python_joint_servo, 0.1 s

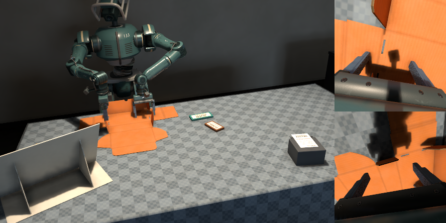R joints 79 10 -74 44 77 -99 123, 589 -121 112, -14 0 -99, -99 2 14, 108. L joints 86 26 -112 96 -108 64 -104, 485 96 16, 21 0 -98, -1 -100 0, 99. Torso joints 340. Base. Camera 2188 -45 853, -89 14 -44, 19 98 -6
right.servo_j([1.387, 0.178, -1.292, 0.769, 1.346, -1.723, 2.155])
right.gripper.move(0.108)
left.servo_j([1.507, 0.461, -1.948, 1.669, -1.891, 1.117, -1.817])
left.gripper.move(0.099)
torso.move(0.340)
base.move(0.000, 0.000, 0.000)

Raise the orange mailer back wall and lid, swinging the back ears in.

right.servo_j([1.383, 0.173, -1.294, 0.752, 1.342, -1.714, 2.139])
left.servo_j([1.490, 0.441, -1.962, 1.645, -1.901, 1.116, -1.815])
left.gripper.move(0.100)
torso.move(0.339)
